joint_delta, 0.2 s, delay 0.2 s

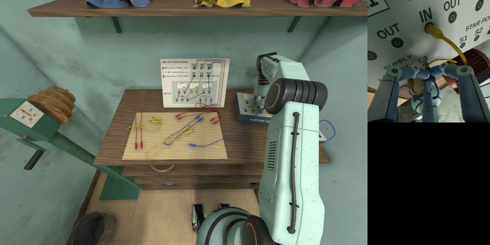R joints 17 51 49 -17 92 134, 529 -247 1005, -39 -23 -89, -76 -47 45, 6, tips 0 -7 129, 11 5 133, -12 4 133. Torso joints 279. Base. Camera 46 210 1521, 60 -1 -80, -1 -100 0

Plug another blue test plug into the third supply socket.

R500504504501492502494t500504497i484493490m515494489 B500500500
